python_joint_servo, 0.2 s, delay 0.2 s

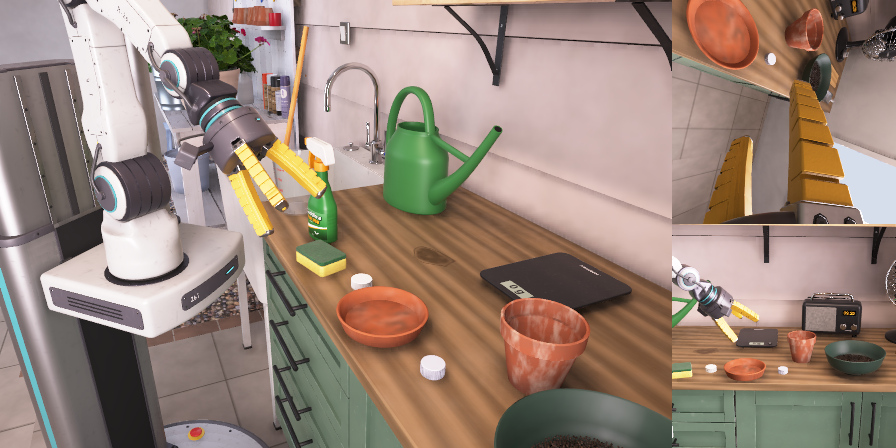R joints 14 -11 139 6 -100, 423 -88 232, 70 -17 -69, 70 1 71, 81. Torso joints 499. Camera 716 -632 478, -36 85 -40, 92 38 -1
arm.servo_j([0.240, -0.198, 2.426, 0.103, -1.749])
arm.gripper.move(0.081)
torso.move(0.499)

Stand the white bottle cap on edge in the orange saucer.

arm.servo_j([-0.001, -0.068, 2.487, -0.021, -0.764])
arm.gripper.move(0.070)
